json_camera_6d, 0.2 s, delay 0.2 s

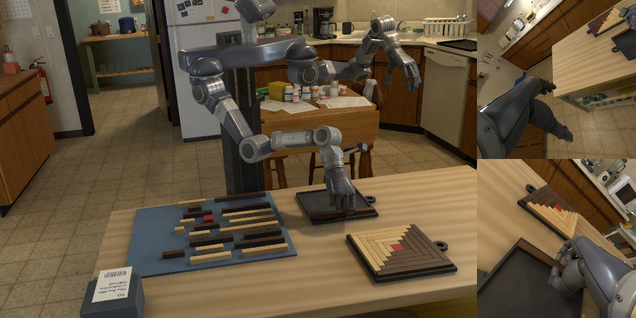R 322 162 1315, 8 92 38, 14 36 -92, 4, tips 18 33 106, 19 60 108, 6 44 66, -10 41 60, -22 40 54. L 598 -275 1629, 7 92 38, -42 -32 85, 96, tips 15 12 123, 21 -106 124, 4 -106 125, -13 -107 122, -28 -104 102. Base. Camera 696, -8 -92 -38
{"right": {"position": [0.322, 0.162, 1.315], "rotation": [0.987, -0.129, 0.099, 0.140, 0.365, -0.921], "gripper": 0.004, "thumb": [0.018, 0.033, 0.106], "index": [0.019, 0.060, 0.108], "middle": [0.006, 0.044, 0.066], "ring": [-0.010, 0.041, 0.060], "little": [-0.022, 0.040, 0.054]}, "left": {"position": [0.598, -0.275, 1.629], "rotation": [-0.904, 0.224, -0.364, -0.421, -0.318, 0.850], "gripper": 0.096, "thumb": [0.015, 0.012, 0.123], "index": [0.021, -0.106, 0.124], "middle": [0.004, -0.106, 0.125], "ring": [-0.013, -0.107, 0.122], "little": [-0.028, -0.104, 0.102]}, "base": [0.000, 0.000, 0.000]}

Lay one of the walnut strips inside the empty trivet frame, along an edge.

{"right": {"position": [0.323, 0.168, 1.316], "rotation": [0.981, -0.176, 0.079, 0.140, 0.366, -0.920], "gripper": 0.000, "thumb": [0.018, 0.035, 0.105], "index": [0.019, 0.057, 0.107], "middle": [0.006, 0.044, 0.066], "ring": [-0.010, 0.041, 0.059], "little": [-0.021, 0.040, 0.054]}, "left": {"position": [0.598, -0.275, 1.629], "rotation": [-0.904, 0.224, -0.364, -0.420, -0.318, 0.850], "gripper": 0.096, "thumb": [0.015, 0.012, 0.123], "index": [0.021, -0.106, 0.124], "middle": [0.004, -0.106, 0.125], "ring": [-0.013, -0.107, 0.122], "little": [-0.028, -0.104, 0.102]}, "base": [0.000, 0.000, 0.000]}
